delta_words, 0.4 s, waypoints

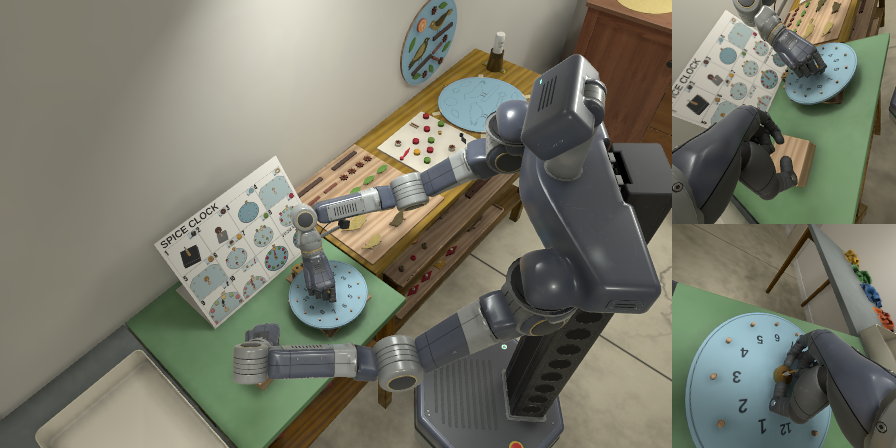R -106 1251 774, 0 100 1, 30 1 -95, 12, tips 18 28 106, 19 65 107, 7 44 71, -10 40 63, -21 39 56. L -216 1139 540, 0 100 0, 6 0 -100, 9, tips 17 -30 106, 18 -64 108, 7 -44 74, -10 -40 66, -21 -39 60. Base. Camera 1296, -5 77 63, 100 7 0

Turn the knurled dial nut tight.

R away 3 cw 37 close 12t501510496i501490496m500500495r500500496l500502497 L right 0 tipaway 0 open 1t500500500i500500500m500500500r500500500l500500500 B500500500
